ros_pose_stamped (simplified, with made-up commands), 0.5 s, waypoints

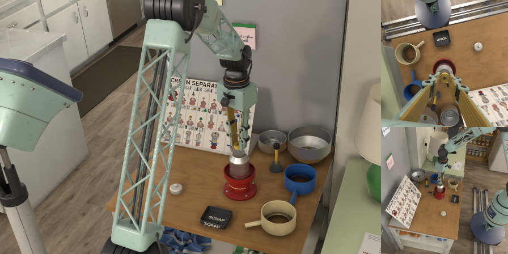R 638 -346 973, 0 0 -100, 75 66 0, 30. Base. Camera -825 -172 1992, 84 0 -54, -6 -100 -8
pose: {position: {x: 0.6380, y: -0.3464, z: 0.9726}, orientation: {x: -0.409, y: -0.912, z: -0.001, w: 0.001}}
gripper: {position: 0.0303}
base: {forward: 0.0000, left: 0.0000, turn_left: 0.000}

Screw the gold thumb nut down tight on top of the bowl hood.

pose: {position: {x: 0.6380, y: -0.3472, z: 0.9624}, orientation: {x: -0.409, y: -0.912, z: -0.001, w: 0.000}}
gripper: {position: 0.0247}
base: {forward: 0.0000, left: 0.0001, turn_left: 0.000}
